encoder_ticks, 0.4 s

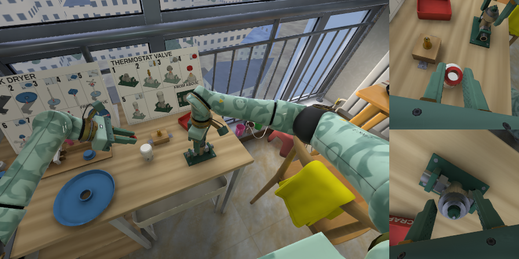R joints 70 30 -77 85 -147 105 151, 520 -161 78, 0 -1 -100, -76 66 -1, 54. L joints 49 22 -34 76 105 -88 148, 573 78 141, 11 -76 -64, -99 -15 0, 25. Torso joints 319. Camera 149 -24 594, 64 -20 -74, -29 -96 0
2850,2388,1175,3014,376,3246,3762,54,2610,2297,1660,2917,3248,1048,3733,25,319

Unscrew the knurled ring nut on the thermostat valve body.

2838,2385,1192,3014,357,3261,3854,2,2610,2297,1660,2918,3248,1049,3733,0,319
